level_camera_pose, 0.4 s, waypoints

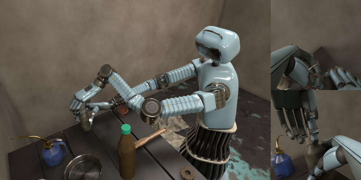R -266 667 672, -18 49 -85, -97 -24 7, 48, tips 16 60 128, 25 123 127, 7 125 127, -11 121 122, -27 121 106. L -276 590 684, 0 100 -1, 85 0 53, 22, tips 16 -70 128, 25 -107 128, 6 -110 127, -11 -102 123, -27 -104 106. Camera 730, 0 56 83, 100 -1 0
R434667418482549415403476507048t500500500i500500500m500500500r500500500l500500500 L431648421500600499585500553022t500500500i500500500m500500500r500500500l500500500

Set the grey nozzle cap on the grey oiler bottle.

R433667418482549415403475507033t500509499i499490499m500493499r500497500 L432648421501600500597499477007t501495498i500502500m500503499
